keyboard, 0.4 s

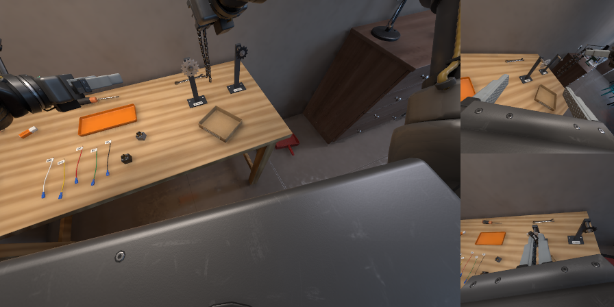R -68 190 484, -45 59 67, 83 0 55, 6. L -324 255 351, 47 37 80, 87 -31 -38, 110. Base. Camera 1374, 0 88 47, 100 0 0

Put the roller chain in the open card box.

R> d19 f69 s30 k2 l1 x6
